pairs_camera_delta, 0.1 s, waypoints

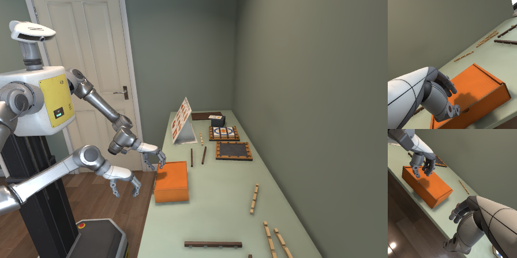R -286 267 901, 2 92 39, 96 -13 26, 48, tips 13 19 134, 25 83 135, 6 83 135, -12 84 131. L -196 199 1128, 23 89 39, -97 24 4, 28, tips 15 -30 134, 25 -73 135, 6 -74 135, -11 -76 131. Base. Camera 1524, -2 -92 -39

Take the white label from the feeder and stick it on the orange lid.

R: position x=-1 y=+0 z=+0 rotation rx=+0.2 ry=+0.0 rz=-0.1 grip=-1 thumb thumb_x=+0 thumb_y=+1 thumb_z=+0 index index_x=+0 index_y=+0 index_z=+0 middle middle_x=+0 middle_y=-1 middle_z=+0 ring ring_x=+0 ring_y=+0 ring_z=+0 | L: position x=+2 y=-73 z=+39 rotation rx=+0.1 ry=-0.1 rz=-0.1 grip=+3 thumb thumb_x=-1 thumb_y=+3 thumb_z=+1 index index_x=+0 index_y=-2 index_z=+1 middle middle_x=+0 middle_y=+0 middle_z=-1 ring ring_x=+0 ring_y=+0 ring_z=+0 | base forward=+0 left=+0 turn_left=+0.0
